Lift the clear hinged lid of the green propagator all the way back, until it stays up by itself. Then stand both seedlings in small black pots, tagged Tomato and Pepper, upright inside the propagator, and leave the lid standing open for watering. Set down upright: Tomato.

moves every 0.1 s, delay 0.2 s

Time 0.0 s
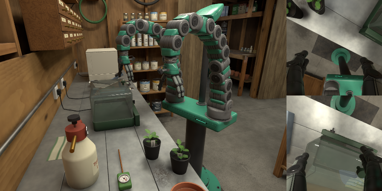C519 R468573553500600500560500420126t500425646i512574647m488574647e519496590 L532573468500600500440500580126t500575645i512426647m488426647e581496507

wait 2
Re497500505
hold
Re494501507
hold
Re494502508
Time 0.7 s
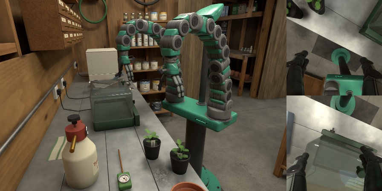C519 R468572553500600500560500420126t500425646i512574647m488574647e517496592 L532573468500600500440500580126t500575645i512426647m488426647e581496507

hold
Re494503507
Re493504508
hold
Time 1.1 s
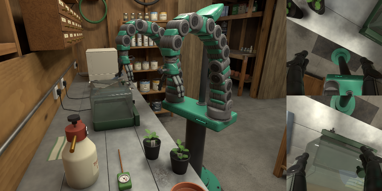C519 R468573553500600500560500420126t500425646i512574647m488574647e515497595 L532573468500600500440500580126t500575645i512426647m488426647e582496507

Re495504505
hold
R501500499500500501500t500505500i500495500m500495500e498503506
R501499498499501503500t500511500i500489500m500489500
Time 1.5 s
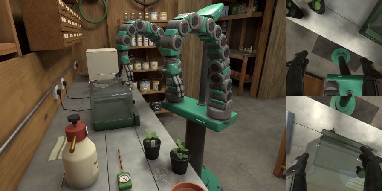C519 R468573553500600500560500420126t500425646i512574647m488574647e512499598 L532573468500600500440500580126t500575645i512426647m488426647e581496507

R504498496497502506500t500511500i500489500m500489500
R506499494496504509500t500510499i500489499m500489499
R507497492494505512500t500507500i500489500m500489500
R509496490493505515500t500506500i500489500m500489500
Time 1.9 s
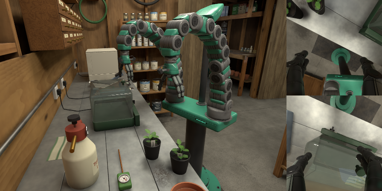C519 R469572552494600498558502419110t500436646i512563647m488563647e517497601 L532573468500600500440500580126t500575645i512426647m488426647e581496507

R509494489491506517500t500506500i500488500m500488500
R510495488491506517500t500506500i500489500m500489500
R510495488491506517500t500507500i500489500m500489500
R510496488491506517500t500508500i500488500m500488500
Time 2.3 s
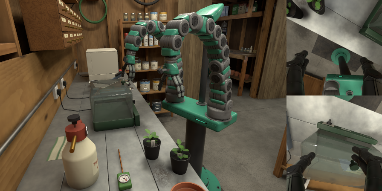C519 R472571547472595489551506414088t500444646i512549647m488549647e532494605 L532573468500600500440500580126t500575645i512426647m488426647e581496507

R510496488491506517500t500509500i500490500m500490500
R510496489491506516500t500509500i500495500m500495500
R510496488491506516500t500509500i500496500m500496500
R510497488491506517500t500509500i500498500m500498500
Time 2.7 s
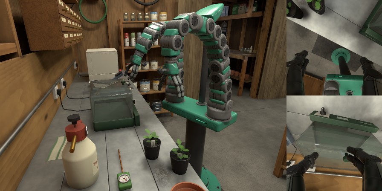C519 R476569541445582482540507408064t500455646i512536647m488536647e553494601 L532573468500600500440500580126t500575645i512426647m488426647e581496507

R510496488491506517500t500502500i500497500m500497500
R509498488491506516500t500510498i500491498m500491498
R509497488492506515500t500504500i500499500m500499500
R508499490493505514500t500508499i500496499m500496499
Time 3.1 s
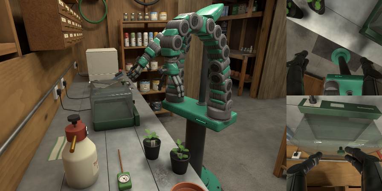C519 R479567537427566480531504405056t500461646i512534647m488534647e575502592 L532573468500600500440500580126t500575645i512426647m488426647e581496507

R506498492494504511500t500499501i500504501m500504501
R504498495496503507500t500498500
R502499497498501504500
Ri500502500m500502500
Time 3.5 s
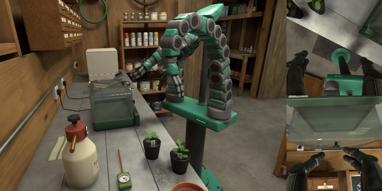C519 R482566533415548480523500403049t500466646i512532647m488532647e590514583 L532573468500600500440500580126t500575645i512426647m488426647e581496507

hold
R500500500
hold
R499501499t500502500i500498500m500498500
R497502499t500505499i500495499m500495499
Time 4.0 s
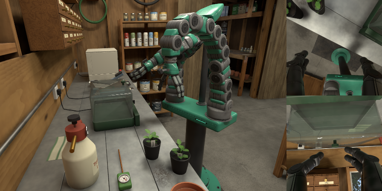C519 R482566533414547480523500403052t500465645i512534647m488534647e591515583 L532573468500600500440500580126t500575645i512426647m488426647e581496507

R493504498t500502500i500499500m500499500
R488507498t500499500
R483509497
R480511496
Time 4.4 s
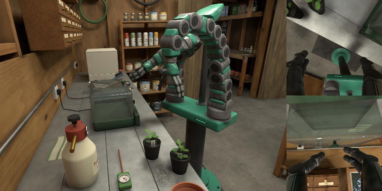C519 R478568532414547480523500403048t500467645i512532647m488532647e588515581 L532573468500600500440500580126t500575645i512426647m488426647e581496507

R480511495t500506500i500494500m500494500
R482510495t500511500i500488500m500488500
R486507497t500511500i500488500m500488500
R491505498t500511500i500488500m500488500
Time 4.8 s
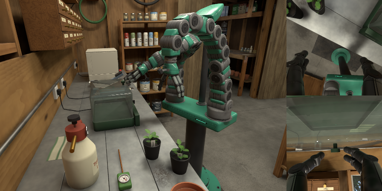C519 R471572530414547480523500403040t500471645i512528647m488528647e582517575 L532573468500600500440500580126t500575645i512426647m488426647e581496507

R495503499t500502500i500498500m500498500
Rt500509497i500492497m500493497
Rt500517492i500485494m500487494
Rt500524488i500479491m500481492
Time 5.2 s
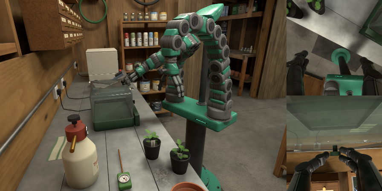C519 R468573529414547480523500403023t500480645i512521647m488519646e580518573 L532573468500600500440500580126t500575645i512426647m488426647e581496507

Rt500518491i500481492m500487495
R498498500t500516494i500481494m500487496
R496495499500500499500t500518492i500479492m500485494
R490490498501500497500t500521490i500477491m500483493
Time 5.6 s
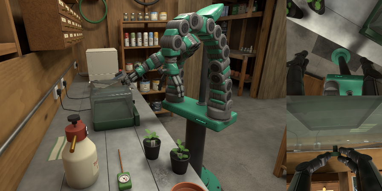C519 R468573529414547480523500403016t500484643i512519646m488515645e579518573 L532573468500600500440500580126t500575645i512426647m488426647e581496507

R484483496502500495500
R477478494502500494500t500519492i500480492m500486494
R470474492501500493500t500521490i500478491m500484493
R465473491501500492500i500480491
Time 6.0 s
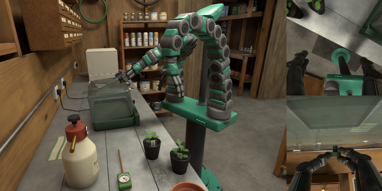C519 R461566528418554482522501403014t500484643i512517646m488514645e569509575 L532573468500600500440500580126t500575645i512426647m488426647e581496507

R463474490501499492500i500481492
R462477490502499493500
R460479489501499493500
R459483489501499493500
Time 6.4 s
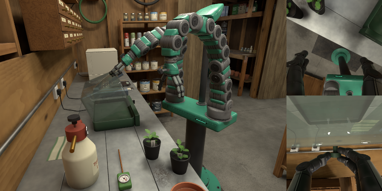C519 R447556525425564483522501403013t500485643i512516645m488514646e546500578 L532573468500600500440500580126t500575645i512426647m488426647e582496507

R458485489501500493500t500519491i500484493
R461489489501500493500t500520491i500480492m500494498
R465493490501499494500t500518492i500481493m500498500
R473496491501499496500t500516493m500500501
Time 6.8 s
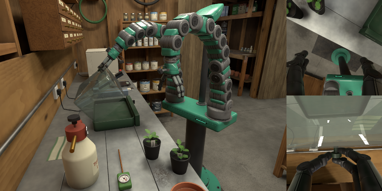C519 R431550521434574485522500402004t500487642i512517645m488500639e523500575 L532573468500600500440500580126t500575645i512426647m488426647e582496507

R482498493t500515494i500481494m500500501
R490499495500500500500t500507497i500490497
Rt500500499i500500499m500500499
Rt500499499i500501499m500501499
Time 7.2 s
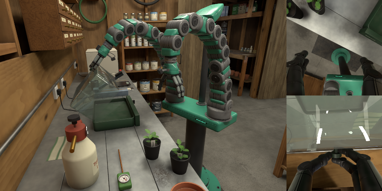C519 R422548519438577486522500403005t500486643i512517646m488500640e513503571 L532573468500600500440500580126t500575645i512426647m488426647e582496507

R501501498i500502500m500502500
Rt500499500i500503501m500504501
Rt500498500i500504500m500505501
Rt500493501i500508500m500518504
Rt500490502i500509501m500524506
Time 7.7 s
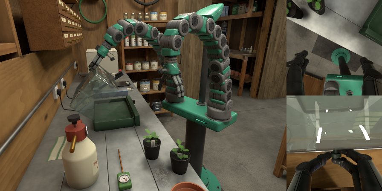C519 R422549519437577486522500403008t500484643i512518646m488501639e513503571 L532573468500600500440500580126t500575645i512426647m488426647e581496507

Rt500492502i500508501m500527507
Rt500497501i500501501m500523505
R502499500
R504496501i500497500m500499500
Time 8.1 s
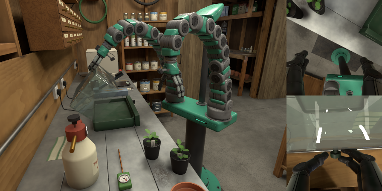C519 R422549519437577485522500403034t500475645i512527646m488525646e513503571 L532573468500600500440500580126t500575645i512426647m488426647e581496507

R509491502m500492499
R515486502m500491499
R520486503
R524490504
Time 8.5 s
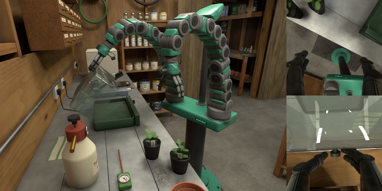C519 R426545519437576485523500403033t500475645i512524647m488527646e516501572 L532573468500600500440500580126t500575645i512426647m488426647e581496507

R522497503
R514506501500500500500
R499509499500500501500
R485507496500500502500
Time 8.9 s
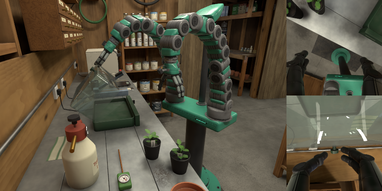C519 R434544520437576485523500403032t500475645i512524646m488525646e523498575 L532573468500600500440500580126t500575645i512426647m488426647e581496507

R474504493499500503500
R465502491499500504500t500499500
R459499491499500504500t500499501i500501501
R458500491499500505500
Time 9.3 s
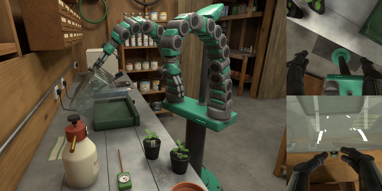C519 R425545518434574485522500403031t500476645i512522645m488525646e517501571 L532573468500600500440500580126t500575645i512426647m488426647e581496507

R460503490499500505500
R464504491499500505500i500502502
R469504493499500504500i500503502
R476504495500500504500
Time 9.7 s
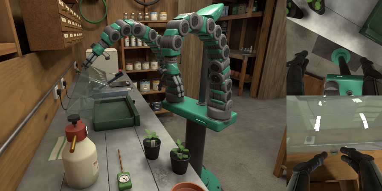C519 R411544515431570484522500403032t500475646i512522646m488525646e505509566 L532573468500600500440500580126t500575645i512426647m488426647e581496507

R483503496i500503501
R490503497i500503501
R495502498499499502500
R498501499
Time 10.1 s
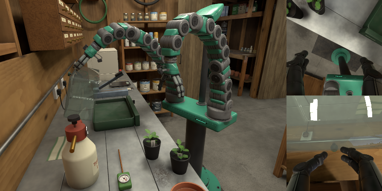C519 R401546513428568484522500402032t500475646i512524647m488525646e499514563 L532573468500600500440500580126t500575645i512426647m488426647e581496507

hold
hold
hold
R504497501i500503500 L501502495499500501500t500494500i500506500m500506500
R509492502 L503504489498500503500t500489500i500511500m500511500
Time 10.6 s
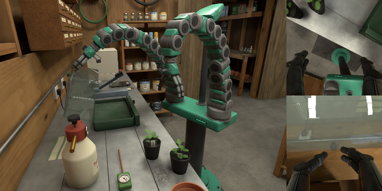C519 R401546513428567483523500403032t500475646i512524647m488525646e500513564 L532573468500600500440500580126t500575645i512426647m488426647e581496507

R518484505i500501500 L507507479496500506500t500488500i500512500m500512500
R525479510t500497500i500501500m500502501 L510510470494501508500t500490500i500511500m500511500
R530478520501500499500t500492500i500506500m500508501 L513514461492501510500t500493500i500504500m500504500
R530483529t500487499i500512499m500513500 L515517455491501512500i500504500m500504500
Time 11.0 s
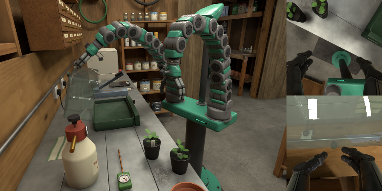C519 R408540515427566482523500403034t500474646i512526647m488525646e506508567 L535575459493600495440500580106t500562646i512439647m488439647e587496504

R526492539500499498500t500483500i500516500m500517500 L515518452491501512500t500499501i500505500m500505500
R523499547500498497500t500483500i500517500m500517500 L516519452491501512500t500504500i500501500m500501500
R521503552501498497500i500512500m500512500 L515519451490501513500t500499500i500501500m500501500
R521505553501498497500 L516520452489501513500t500490500i500507500m500507500
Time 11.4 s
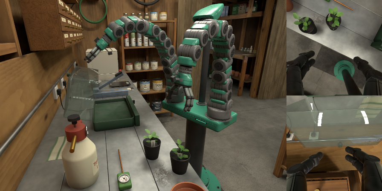C519 R420536533429567481525500403072t500455646i512543647m488544647e518497583 L541584437474595483442499581100t500561646i512444647m488444647e598499495

R520505554501498497500 L516518452489501513500t500498499i500500499m500500499
R520504553501498497500 L515518453490501513500t500501499i500498500m500498500
R518505547501498497500 L513517458491500512500t500504499i500496500m500496500
R515504540 L512514464492500510500
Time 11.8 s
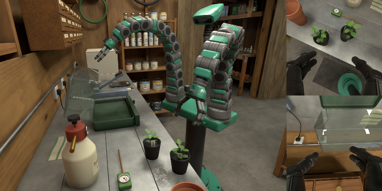C519 R428538553430569480528500404079t500451646i512547647m488547647e528491604 L545590419459587473443499582094t500556646i512445647m488445647e612506483

R510502529501500498500 L509510474494500507500
R506503518501500498500 L505507484496500504500
R503502509 L502505493498500502500
hold
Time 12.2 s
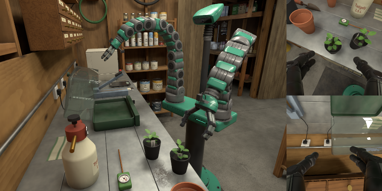C519 R433540566432570479529500404079t500451646i512547647m488547647e533490616 L549594407450579466444500583098t500558645i512443647m488443647e621513475

hold
hold
L498503498
L495508496
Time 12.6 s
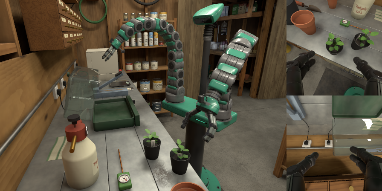C519 R433540566432571479529500404079t500451646i512547647m488547647e533490616 L549595407449579466444500583098t500558645i512443647m488443647e622513475

L491515494
L487520491
L483526488
L480530487
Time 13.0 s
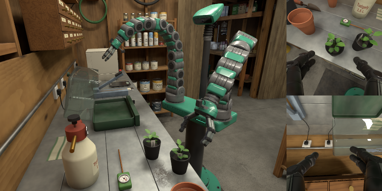C519 R433540566432571479529500404079t500451646i512547647m488547647e533490616 L545600404449579466444499583098t500558645i512443647m488443647e618517471

L480532487
L482528488t500494500i500502500m500502500
L485521490t500488500i500508500m500508500
L489517492t500486500i500512500m500512500
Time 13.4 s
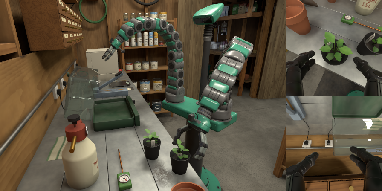C519 R433540566432570479529500404079t500451646i512547647m488547647e533490616 L537613399449579466444499583097t500557645i512443647m488443647e609525463

L493511495t500491500i500512500m500512500
L496505497t500499500i500512500m500512500
Lt500506500i500501500m500501500
L499500499t500493500i500508499m500508499
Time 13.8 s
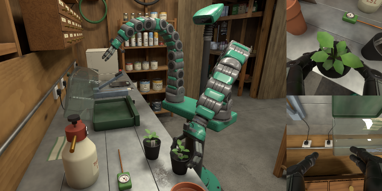C519 R433540566432571479529500404079t500451646i512547647m488547647e533490616 L534618396449579466444499583071t500546645i512458647m488458647e605529460

Lt500477497i500518497m500518497
L500500500t500468494i500525496m500525496
hold
L500496500t500472494i500524496m500525496
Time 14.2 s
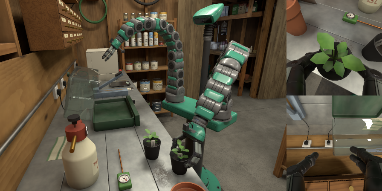C519 R433540566432571479529500404079t500451646i512547647m488547647e533490616 L534618396449579466444500583065t500543645i512461646m488461646e605529459

L500490500t500475495i500522496m500522496
L499480502t500477496i500520496m500520496
L498471503t500479497i500519497m500519497
L497461505t500480497i500518497m500518497
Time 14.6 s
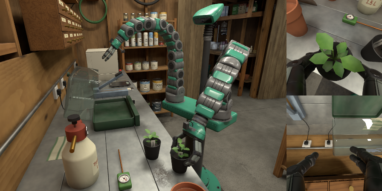C519 R433540566432571479529500404079t500451646i512547647m488547647e533490616 L534613397449579466444500583064t500543645i512461646m488461647e605527461

L495454507t500481497i500517497
L494451511500500500500m500517497
L492450512t500482498i500516498e500476520
L489455518
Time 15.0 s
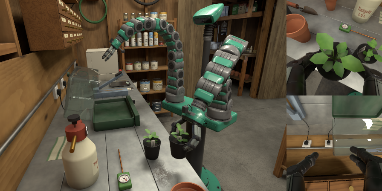C519 R433540566432571479529500404079t500451646i512548647m488547647e533490616 L532596400449579465444500583065t500543645i512461646m488461647e605517468

L485465524
L480479533
R500500500 L476489540t500480497i500517497
L473496545
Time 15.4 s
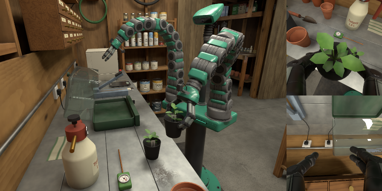C519 R433540566432571479529500404079t500451646i512548647m488547647e533490616 L524580412449579465443500582065t500543645i512461647m488461647e602508479

L472498547
L472498547500501500500
L472500547
L471500547
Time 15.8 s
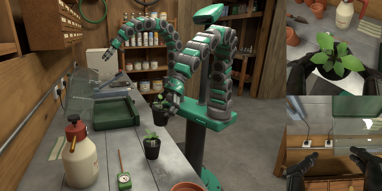C519 R433540566432571479529500404079t500451646i512548647m488547647e533490616 L514580429449579465444501583065t500543645i512461646m488461647e594504494

L471499547
L471499548
L472499548
L472499548
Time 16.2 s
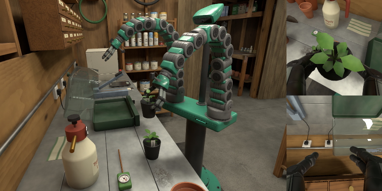C519 R433540566432571479529500404079t500451646i512548647m488547647e533490616 L502580449449579465444501583065t500543645i512461646m488461647e585503510

L472500548501501500500
L472500548
L472500547
L471499547e483504532
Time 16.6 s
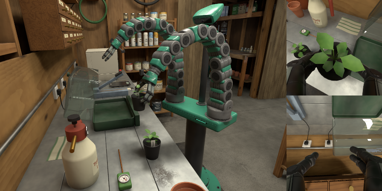C519 R433540566432571479529500404079t500451646i512548647m488547647e533490616 L489580472449579465444500583065t500543645i512461646m488461647e576503526

L471499547500501501500
L471499548
L471499547
L472500547
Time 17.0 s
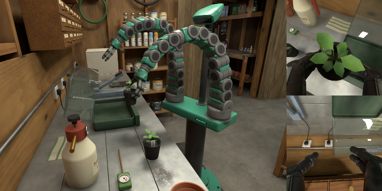C519 R433540566432571479529500404079t500451646i512548647m488547647e533490616 L478580489449579465444500583065t500543645i512461646m488461647e568506540

L472501547
L471500548
L471501547501501500500
L473505545
